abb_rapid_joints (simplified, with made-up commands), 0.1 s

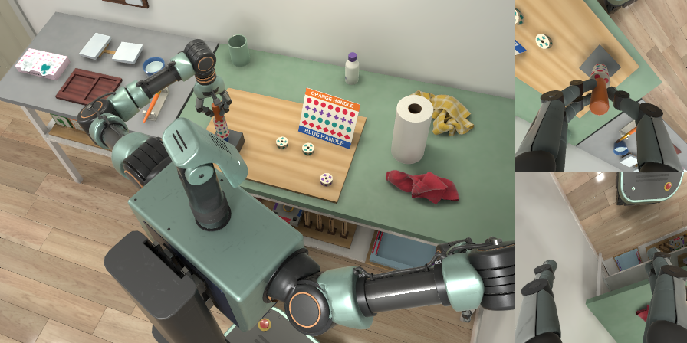R joints -46 136 124 91 -29 -37, 374 -356 154, 0 0 -100, 0 100 0, 126, tips 0 -75 146, 12 74 147, -12 74 147. L joints 2 69 109 70 -98 -9, 414 469 211, 0 0 -100, -89 45 0, 12, tips 0 15 145, 12 -14 146, -12 -15 146. Torso joints 720. Base. Camera -185 -492 1516, 33 45 -83, 68 -72 -12
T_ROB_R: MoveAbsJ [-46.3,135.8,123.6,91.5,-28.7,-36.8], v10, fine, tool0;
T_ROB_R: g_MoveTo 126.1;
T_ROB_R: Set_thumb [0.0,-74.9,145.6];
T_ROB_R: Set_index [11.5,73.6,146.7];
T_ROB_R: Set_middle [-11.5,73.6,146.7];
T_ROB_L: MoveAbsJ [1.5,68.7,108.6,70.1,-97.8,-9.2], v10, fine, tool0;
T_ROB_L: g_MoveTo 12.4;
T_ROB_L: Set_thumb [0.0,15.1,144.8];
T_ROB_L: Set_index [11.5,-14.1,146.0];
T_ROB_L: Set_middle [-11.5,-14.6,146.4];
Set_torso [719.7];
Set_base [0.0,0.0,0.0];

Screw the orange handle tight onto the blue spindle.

T_ROB_L: MoveAbsJ [2.0,68.1,108.2,69.8,-98.4,-37.6], v30, fine, tool0;
T_ROB_L: g_MoveTo 0.1;
T_ROB_L: Set_thumb [0.0,-1.3,137.7];
T_ROB_L: Set_index [11.5,-2.9,141.7];
T_ROB_L: Set_middle [-11.5,-0.5,141.1];
Set_base [0.0,-0.1,0.0];
